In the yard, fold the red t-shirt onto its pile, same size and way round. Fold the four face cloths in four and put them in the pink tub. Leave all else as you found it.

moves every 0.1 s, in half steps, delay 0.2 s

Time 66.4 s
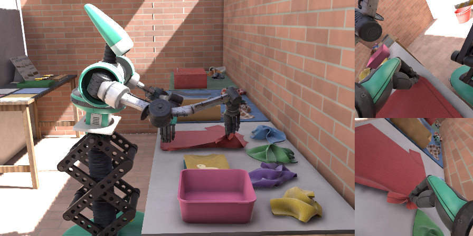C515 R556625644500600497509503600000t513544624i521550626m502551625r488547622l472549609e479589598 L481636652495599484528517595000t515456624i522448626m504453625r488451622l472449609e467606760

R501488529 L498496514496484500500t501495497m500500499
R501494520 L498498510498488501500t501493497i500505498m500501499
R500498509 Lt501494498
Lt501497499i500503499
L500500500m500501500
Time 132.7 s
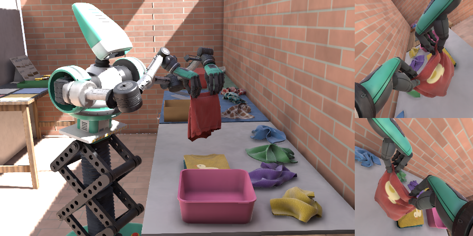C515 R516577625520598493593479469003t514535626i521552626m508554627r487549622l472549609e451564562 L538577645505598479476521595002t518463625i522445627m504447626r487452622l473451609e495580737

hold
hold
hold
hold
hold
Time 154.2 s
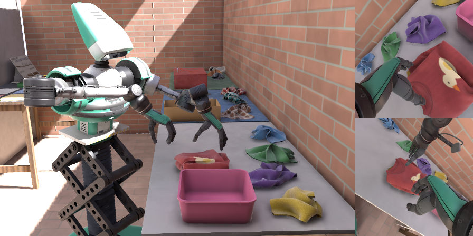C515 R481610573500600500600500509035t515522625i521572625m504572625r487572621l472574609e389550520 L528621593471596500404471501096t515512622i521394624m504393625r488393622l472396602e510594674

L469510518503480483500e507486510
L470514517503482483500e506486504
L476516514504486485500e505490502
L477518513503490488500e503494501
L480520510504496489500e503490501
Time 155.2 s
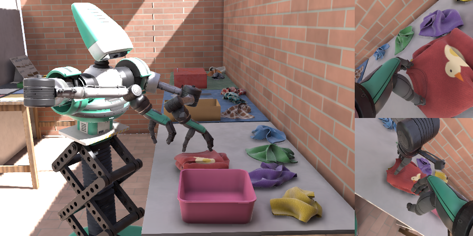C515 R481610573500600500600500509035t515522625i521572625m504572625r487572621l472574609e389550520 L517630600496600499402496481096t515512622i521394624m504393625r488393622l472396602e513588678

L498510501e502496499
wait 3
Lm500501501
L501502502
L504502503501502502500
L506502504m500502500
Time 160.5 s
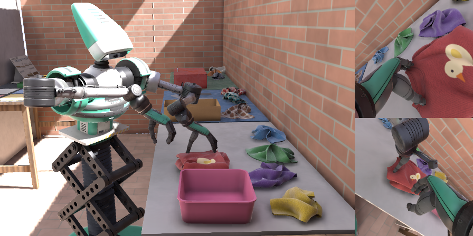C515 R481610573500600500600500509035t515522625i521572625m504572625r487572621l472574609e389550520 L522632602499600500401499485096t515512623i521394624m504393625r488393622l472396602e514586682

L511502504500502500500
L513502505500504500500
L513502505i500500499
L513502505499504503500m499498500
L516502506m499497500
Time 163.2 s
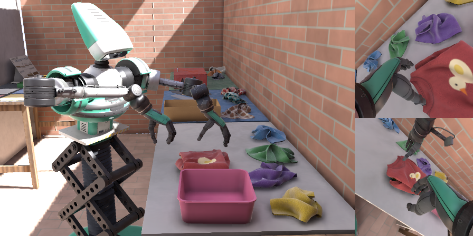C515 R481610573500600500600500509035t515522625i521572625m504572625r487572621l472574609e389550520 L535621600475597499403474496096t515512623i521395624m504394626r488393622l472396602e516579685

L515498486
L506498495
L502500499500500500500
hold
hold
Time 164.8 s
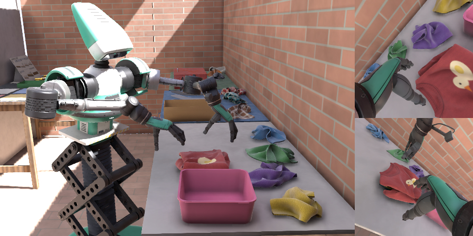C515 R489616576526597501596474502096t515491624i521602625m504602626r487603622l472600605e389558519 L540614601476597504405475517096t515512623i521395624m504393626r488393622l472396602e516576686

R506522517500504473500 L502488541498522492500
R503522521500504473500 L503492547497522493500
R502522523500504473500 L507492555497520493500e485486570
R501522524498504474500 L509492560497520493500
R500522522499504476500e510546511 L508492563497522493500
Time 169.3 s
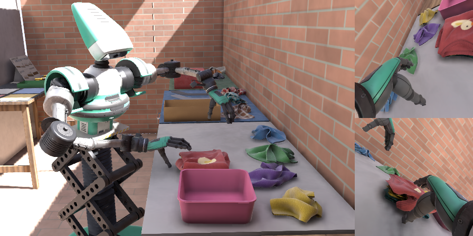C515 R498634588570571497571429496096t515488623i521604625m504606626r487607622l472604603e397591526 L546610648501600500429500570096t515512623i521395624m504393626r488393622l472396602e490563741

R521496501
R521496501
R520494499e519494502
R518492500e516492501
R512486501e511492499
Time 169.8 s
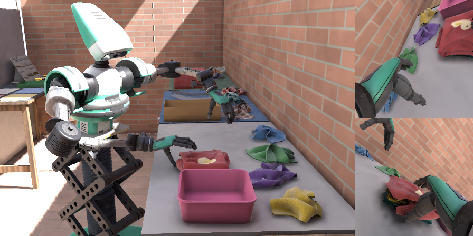C515 R503633589570571497571429496096t515488623i521604625m504606626r487607622l472604603e401592527 L546610648501600500429500570096t515512623i521395624m504393626r488393622l472396602e490563741

R507480501e504490498
R504478500e503490496
R506476499e503488496
R508478498
R511478499
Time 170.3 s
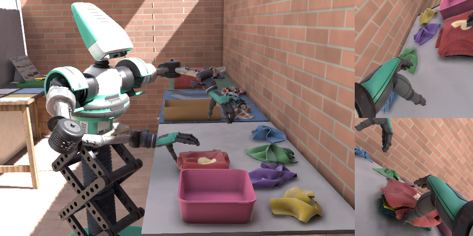C515 R506629589571571497571429497096t515488623i521604625m504606626r487607622l472604603e404589527 L546610648501600500429500570096t515512623i521395624m504393626r488393622l472396602e490563741

R513486500
R516490501
R518494500
R521496501
R521498501
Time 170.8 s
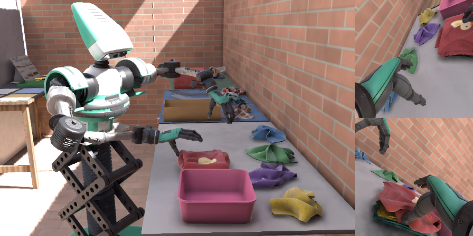C515 R509625589570571497571429496096t515487623i521604625m504606626r487607622l472604603e406587527 L546610648501600500429500570096t515512623i521395624m504393626r488393622l472396602e490563741

R518498500t500502501
R515500499
R511500499
R506500499
hold
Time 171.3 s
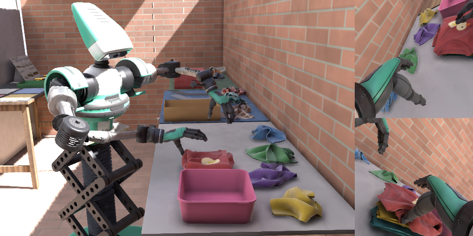C515 R514625589570571497571430496096t515487623i521604625m504606626r487607622l472604603e409587528 L546610648501600500429500570096t515512623i521395624m504393626r488393622l472396602e490563741

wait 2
Rt500502501
L503500492501504502500t500488502i500510502m500506500r500505500l500504502
Rt499502501 L509502478501510502500t500483502i500516502m500511500r500511500l500508504
L517506461500516500500t500484501i500515501m500511500r500511500l500508504
L521508447500520500500t500488500i500511500m500511500r500511500
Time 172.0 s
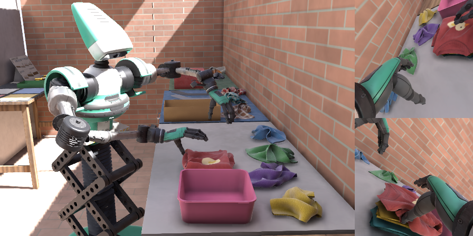C515 R514625589570571496571430496096t515488623i521604625m504606626r487607622l472604603e409587528 L546610647500600500430500572093t515506624i521400625m504397626r488397622l472398604e490563741

L521510439500522500500t500489500i500510500m500511500r500511500l500506503
L523510433499524498500t500493500i500504500m500511500r500511500l500510503
L522512431499524498500t500495500i500504500m500511500r500510500l501511502
L522514431497524499500i500503500m500505500r500505500
Rt500499500 L520516432498524501500t500501500i501500500m500500499r500504500l500504500e536518440
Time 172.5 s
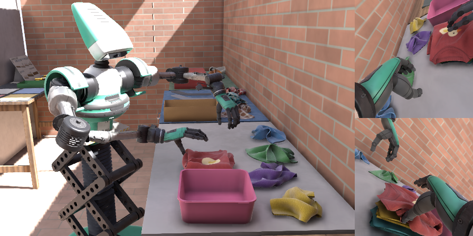C515 R514625589570571496571430496096t515489623i521604625m504606626r487607622l472604603e409587528 L552612632500600500445500584057t515488624i521417626m504415626r488415622l472412609e501569730

L519518433500524500500t501493499i500504499m500501499
L518518431499522498500t500499500i500502500m500502500r500501500
L515522430499522498500t500496500i500503500l500501500
L515522426499522498500t500503500i500499500
L515522421499524498500t500502500i500499500
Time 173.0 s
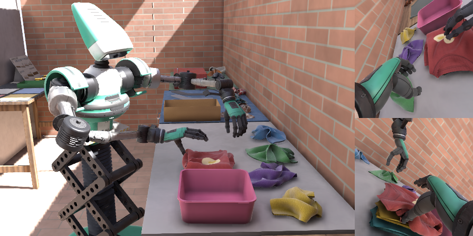C515 R515625589570571496571429496096t515489623i521604625m504606626r487607622l472604603e409587528 L557617614500600500464500593048t515484624i521421625m504420625r488420622l472418609e510575713

Rt500499500 L514524420499524498500i500499500
L512526421500524500500
L511530430500520500500
Rt500499500 L510534446497516499500
L505540469499510498500
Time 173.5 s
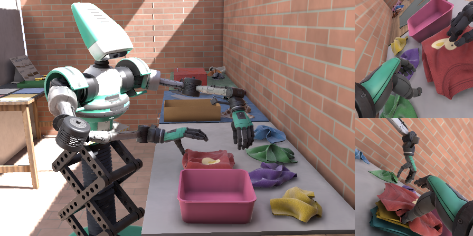C515 R514625589570571496571430496096t515488623i521604625m504606626r487607622l472604603e409587528 L560624594499600501485499599050t515486624i521420625m504420625r488420622l472418609e515580691

Rt500499500 L500544487499504498500
L497542499
Rt500498500 L496538502
L498526501
hold
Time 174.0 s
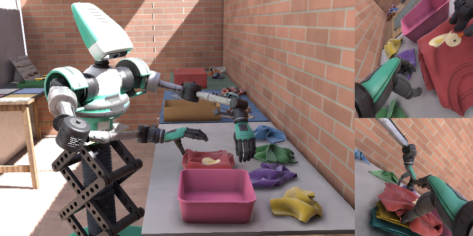C515 R515625589570571496571430496096t515488623i521604625m504606626r487607622l472604603e409587528 L561634588500600500491500600050t515486624i521420625m504420625r488420622l472418609e514584681

L500502500
hold
Rt500498500
L498498501e502492504
L494498501
L488496499
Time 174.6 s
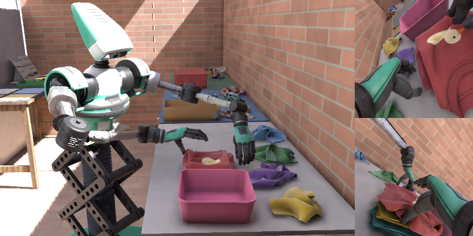C515 R515625589570571496571429496096t515488623i521604625m504606626r487607622l472604603e409587528 L561637588500600500491500600050t515486624i521420625m504420625r488420622l472418609e514586681

L484498499
L482496500
L481494502
L480492501
L482490500
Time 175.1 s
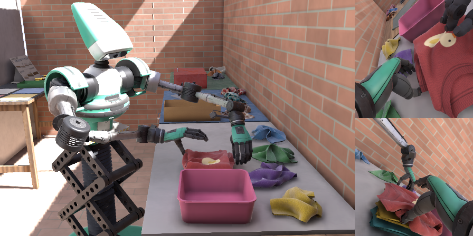C515 R515625589570571497571430496096t515488623i521604625m504606626r487607622l472604603e409587528 L557636588500600500491500600050t515486624i521420625m504420625r488420622l472418609e514585683

L482492500
Rt501499499 L480494501
L479496499
Rt500498499 L482496500
Rt500497499 L485498501
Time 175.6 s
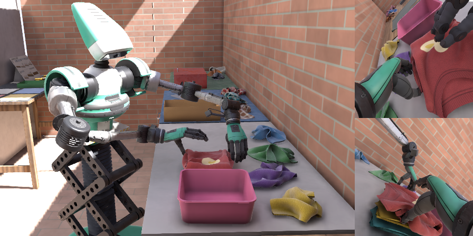C515 R515625589570571497571429496096t515488623i521604625m504606626r487607622l472604603e409587528 L552634588500600500491500600050t515486624i521420625m504420625r488420622l472418609e514585686

Rt500496499 L487498500
Rt500497499 L488500499t502500500
Rt501498499 Lt503500500i501501500
R502502499
hold
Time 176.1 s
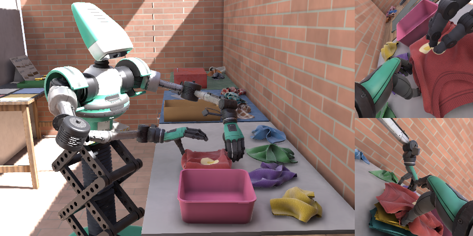C515 R514624589570571497571430496096t514483621i521604625m504606626r487607622l472604603e409587528 L550633588500600500491500600050t513486624i520420625m504420625r488420622l472418609e514584688

Lt503500501i502501500
R497502499t501500500 Lt504500501
R493502499t501501500
R487502500e494498496 Li501501500
R480502501e491498495
R478500500t500499499e486500494 Lt504500500i500501500
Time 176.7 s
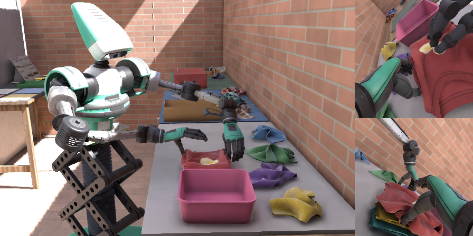C515 R514625589570571496571430496096t515485621i521604625m504606626r487607622l472604603e409587528 L550633588500600500491500600050t514486625i522421625m504420625r488420622l472418609e514584688

R478500500t499501501e484500494
R479502499t499503502
R479502497
R479504493t500502501 Li499499500
R481502485 Lt502499500
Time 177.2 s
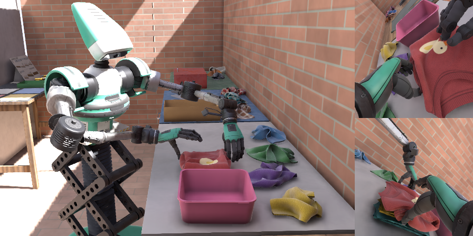C515 R508625589571571496571429496096t515486622i521604625m504606626r487607622l472604603e405587527 L550633588500600500491500600051t516486625i522421625m504420625r488420622l472418609e514584688

R484502481
R489504477
R493504477 Lt501499500
R496504473 Lt501499499
R499504471e485488492
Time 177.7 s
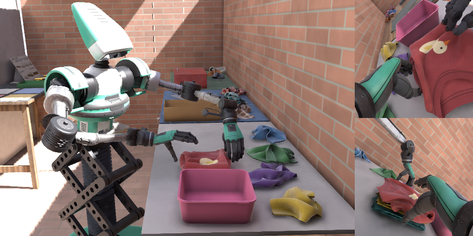C515 R504626584571571496571429496096t515488623i521604625m504606626r487607622l472604603e399587525 L549634588500600500491500600051t516486625i521421625m504420625r488420622l472418609e514584688

R501504470
R502502472
R503500479 Lt501498500
R505500488 Li501500500
R513496494 Lt500498501
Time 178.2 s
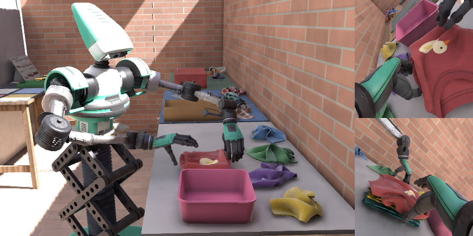C515 R504627577571571497571429496096t515488623i521604625m504606626r487607622l472604603e395584523 L549634588500600500491500600051t516486624i521421625m504420625r488420622l472418609e514585688

R519492498
R524490499
R525492501
R525492501
R522494500
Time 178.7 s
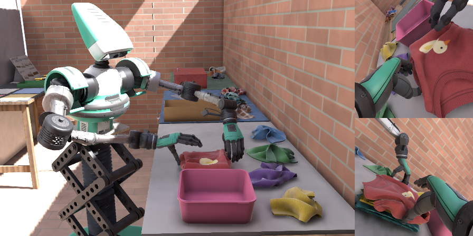C515 R508626576570571497571429496096t515488623i521604625m504606626r487607622l472604603e396584523 L549634588500600500491500600050t515485625i521421625m504420625r488420622l472418609e514585688

R520496499
R517498498 Lt501500500
R515500499e515496504 Lt500501500
R512500501t501505502
Rt502504502
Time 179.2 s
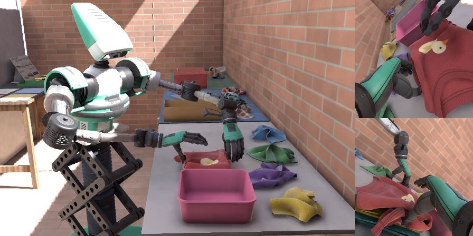C515 R513625576570571497571430496096t514485622i521604625m504606626r487607622l472604603e400584524 L549634588500600500491500600049t515485625i521421625m504420625r488420622l472418609e514585688

Rt502505502
hold
Lt501500500
Rt502504501
R488502499 L512500501
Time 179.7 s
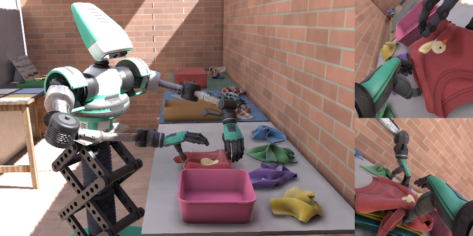C515 R514624576570571497571430496096t514487623i521604625m504606626r487607622l472604603e402583524 L549634588500600500491500600050t514486625i521421625m504420625r488420622l472418609e514585688

R471504501 L527500500
R456502501500500500500t502503501 L535496499
R452496501501498502500t500499500 L533488499
R458478505501494511500t499497500 L525464501
R468462511499490521500e483444484 L516438501
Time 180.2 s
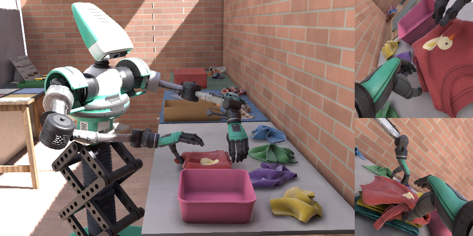C515 R508625576570571497571430496096t516491624i521604625m504606626r487607622l472604603e398583523 L555633588500600500491500600050t515486625i522421625m504420625r488420622l472418609e514585686

R478458519499490525500 L508434507500498500500
R485468525499490525500 L501450515500494500500
R491474531501490524500 L496462529500490500500e502480537
R492478539500490522500 L492468544500486500500e499480554
R493480546498490523500 L491470560500480500500
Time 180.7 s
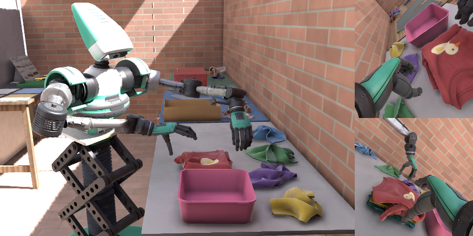C515 R501617580556583501583444503096t515488623i521604625m504606626r487607622l472604603e394572520 L557621590500600500488500599050t515486625i522421625m504420625r488420622l472418609e515580686

R494482552498490523500 L488472571500476500500
R495482554497490521500 L487474578500474500500
R498484555498492519500 L486476580501474502500
R498486555498492519500e554456525 L487480582501472502500
R498488555498492519500 L488484581501472502500
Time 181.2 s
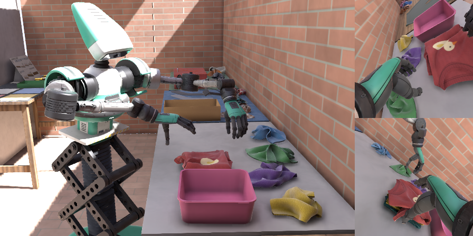C515 R499613593539592505591461511096t515488623i521604625m504606626r487607622l472604603e404561522 L555613607501600499469501595050t515486625i522421625m504420625r488420622l472418609e513576704

R499488552497492517500 L490488580501474502500
R500488551496492515500 L492488575501476502500
R501492548498494514500 L492490571503478501500
R503492547497494512500 L493492568503480501500
R504492545497494512500 L493492568500480500500
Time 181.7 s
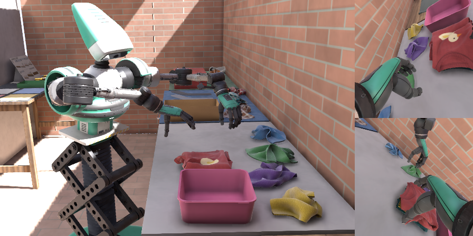C515 R498610607524597504595476518096t515488623i521604625m504606626r487607622l472604603e417551529 L552610627500600499447501585050t515486625i522421625m504420625r488420622l472418609e505571724

R504492545498494510500 L493492568500478500500
R504492545498494510500e537482535 L493492568500478500500
R504494545498494510500e535482534 L496494569501480502500
R505494542497496508500e532484533 L496496564501482502500
R505494538498496505500 L497496557500482500500
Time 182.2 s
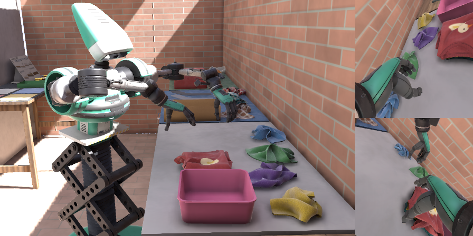C515 R499609618513599503596486523096t515488623i521604625m504606626r487607622l472604603e427546537 L550608645500600499432501573050t515486625i522421625m504420625r488420622l472418609e495566737

R503500530500498504500 L495500545500486500500
R503498521500498504500 L499498534501490502500
R503498510 L500498518
L499500507502498499500
hold
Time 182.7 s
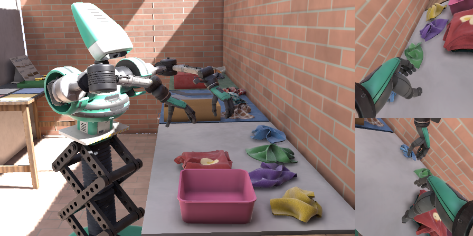C515 R500608626508600502596491526096t515488623i521604625m504606626r487607622l472604603e434544544 L549607658500600500424500564050t515486625i522421625m504420625r488420622l472418609e485560745

R498500501 L500500500500500500500
hold
hold
R497504484502502495500
R491510467503504488500
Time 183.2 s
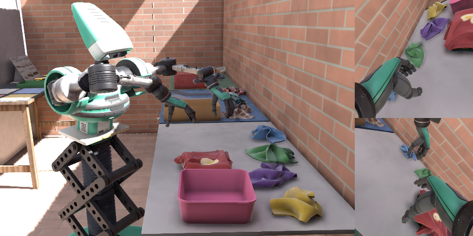C515 R500608627508600502596491526096t515488623i521604625m504606626r487607622l472604603e434544544 L549608658500600500423500564050t515486625i522421625m504420625r488420622l472418609e484560745

R485516452504506480500
R484518443507508477500
R484522439507508474500e443540448
R486524440507508472500e440548449
R487526442506506471500e434560452
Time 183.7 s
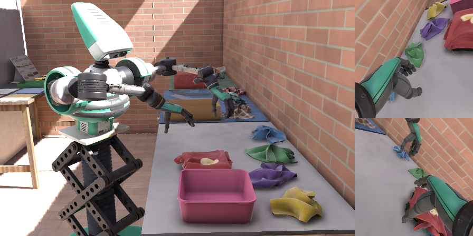C515 R498611616523597505595476521096t515488623i521604625m504606626r487607622l472604603e427549536 L549608658500600500423500564050t515486625i522421625m504420625r488420622l472418609e484560745

R488528444506504471500e430566456
R491526444507502468500e424568463
R495528444506502466500e422572471
R496530446505500464500e419574479
R497532448506500466500e419572488
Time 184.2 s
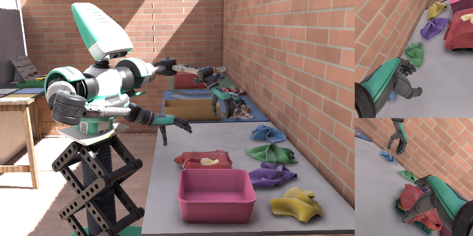C515 R496618601549587509586451515096t515488623i521604625m504606626r487607622l472604603e409564524 L549608658500600500423500564050t515486625i522421625m504420625r488420622l472418609e484560745

R495530458506500471500e434562497
R498526468506500475500e453548503
R508522480502500481500
R519514489501500488500 L500498500
R516506497501500493500
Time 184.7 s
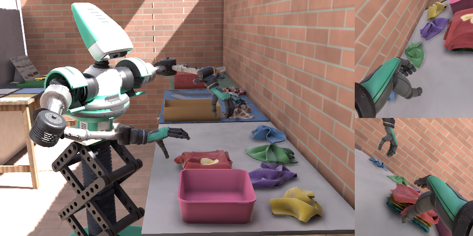C515 R495625591569571513570430512096t515488623i521604625m504606626r487607622l472604603e391580521 L549608658500600500423500564050t515486625i522421625m504420625r488420622l472418609e484560745

hold
hold
hold
hold
R505500502
R511500504
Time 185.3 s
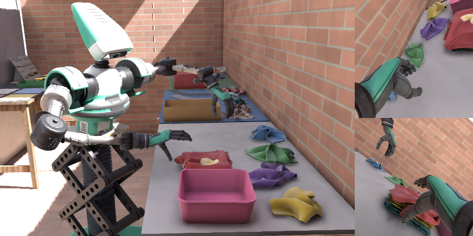C515 R498626590572568513567427512096t515488623i521604625m504606626r487607622l472604603e391584522 L549607658500600500423500564050t515486625i522421625m504420625r488420622l472418609e484560745

R514500506
R517498507
R520498508
R520498510
R520498510
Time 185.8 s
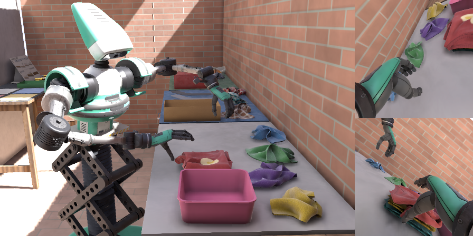C515 R501626591572568513567427512096t515488623i521604625m504606626r487607622l472604603e394585523 L549607658500600500423500564050t515486625i522421625m504420625r488420622l472418609e484560745

R520498510
R520498510
R520496510
R520496510e527494505
R520496510e525494506
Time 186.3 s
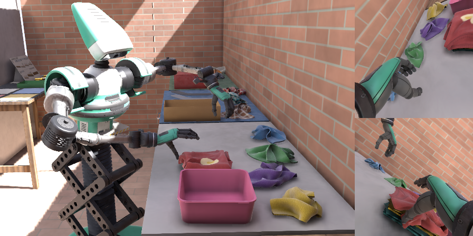C515 R506626594572568513567427512096t515488623i521604625m504606626r487607622l472604603e400586525 L549607658500600500423500564050t515486625i522421625m504420625r488420622l472418609e484560745

R520498508
R517498507
R512500505
R509498505
R505500502
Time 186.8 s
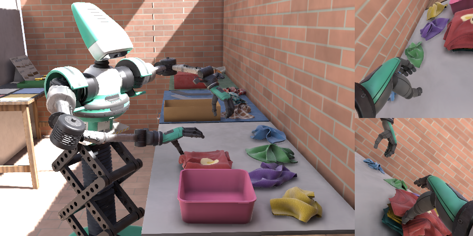C515 R511625596572568513567427512096t515488623i521604625m504606626r487607622l472604603e406585526 L549607658500600500423500564050t515486625i522421625m504420625r488420622l472418609e484560745

hold
R500500500
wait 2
R493500503
R484500508t500501500
R473500513
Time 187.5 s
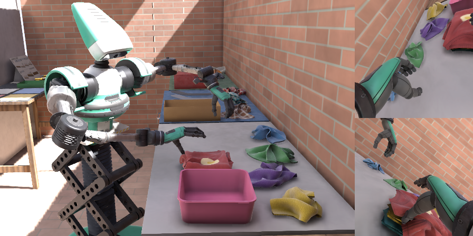C515 R512625596572568513567427512096t515488623i521604625m504606626r487607622l472604603e407585527 L549607658500600500423500564050t515486625i522421625m504420625r488420622l472418609e484560745

R468500516
R461496517499500503500t500500501e490494494
R460494517499500507500e492488493
R468490522498500510500t500499500e503486496
R482488527499500512500e516482501
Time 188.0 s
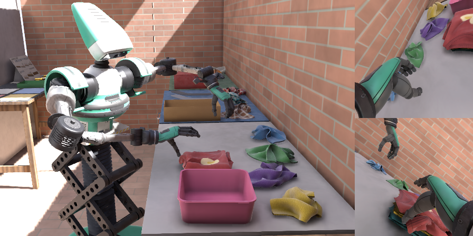C515 R506625600572568513567427512096t515489623i521604625m504606626r487607622l472604603e404586526 L549607658500600500423500564050t515486625i522421625m504420625r488420622l472418609e484560745

R493482530497498517500
R496478533496496520500
R499474534495496522500
R501474533493496523500
R501478529494496521500
